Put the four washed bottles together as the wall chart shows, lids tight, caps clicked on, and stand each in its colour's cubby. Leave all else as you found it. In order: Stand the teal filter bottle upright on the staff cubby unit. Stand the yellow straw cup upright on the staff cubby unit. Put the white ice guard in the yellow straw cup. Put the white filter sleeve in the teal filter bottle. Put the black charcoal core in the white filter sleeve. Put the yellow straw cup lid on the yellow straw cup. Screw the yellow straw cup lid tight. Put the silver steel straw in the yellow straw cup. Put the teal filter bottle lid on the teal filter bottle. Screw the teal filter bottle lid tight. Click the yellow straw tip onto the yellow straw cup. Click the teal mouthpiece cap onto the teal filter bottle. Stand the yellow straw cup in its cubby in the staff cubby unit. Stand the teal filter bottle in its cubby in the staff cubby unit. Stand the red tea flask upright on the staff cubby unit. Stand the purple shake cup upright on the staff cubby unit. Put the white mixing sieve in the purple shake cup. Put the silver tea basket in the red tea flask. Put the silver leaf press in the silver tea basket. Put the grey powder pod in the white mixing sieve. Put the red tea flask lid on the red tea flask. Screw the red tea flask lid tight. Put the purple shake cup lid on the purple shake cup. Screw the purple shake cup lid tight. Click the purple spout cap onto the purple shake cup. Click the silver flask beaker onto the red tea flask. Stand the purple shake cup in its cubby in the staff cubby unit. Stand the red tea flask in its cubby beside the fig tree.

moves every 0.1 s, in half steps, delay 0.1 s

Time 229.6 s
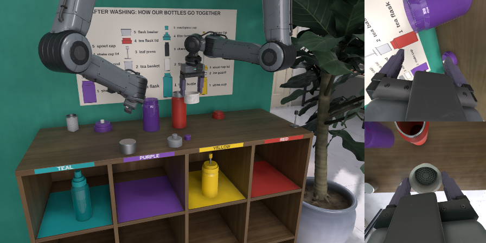C519 R503566544495599515588498548074e572523478 L441575540476544586483586451094e430515416

R389466531499468504500 L422498526498442425500e531510507
R390482538501466504500 L411510527498438427500
R390500544503464505500 L400520530498436431500
R392514545503464505500 L394530529497434435500
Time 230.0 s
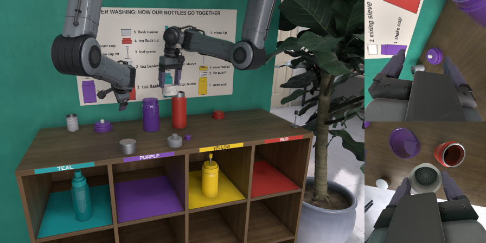C519 R479562552489598513573499569074e552522491 L421577546468561573553575460075e437518420

R404524540503468505500 L389536525496434439500
R422526532502474507500 L388540523495434443500
R458518517503486505500 L387542518494434446500e526522594
R486506504501496502500 L387540518494434448500e519516609
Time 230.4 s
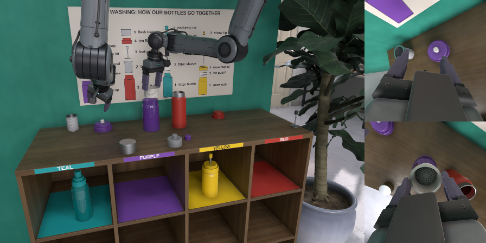C519 R462566558483598512558500581074e544518505 L396585551467578553591541497074e442523437

L389536517493432450500e503506623
L389526519493428452500e484494633
L403512521491430456500
L423502522492438462500
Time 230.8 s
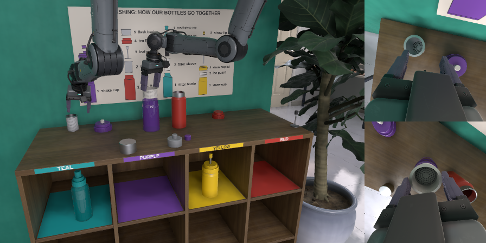C519 R462566558483598512558500581074e545518505 L373591555476591533589507546074e439522466

L457498513494462478500
hold
R502502499 L501502496
hold
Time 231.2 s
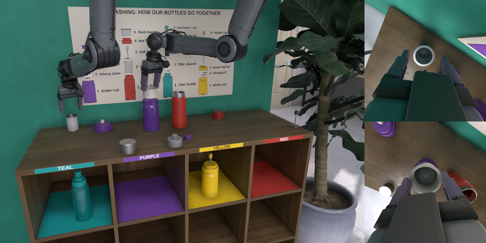C519 R462567558483598512558500581074e545518505 L368591556480594527580500560074e435519474

hold
hold
R499506498
R499512498
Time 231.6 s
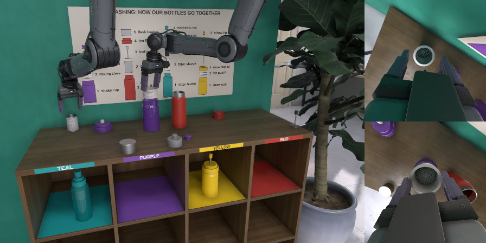C519 R462567558483598512558500581074e545518505 L367591557480594527580500560074e435519474

R500518500
R500524500 L500502500
R500534500 L498518499
R498542499 L499534498502498501500
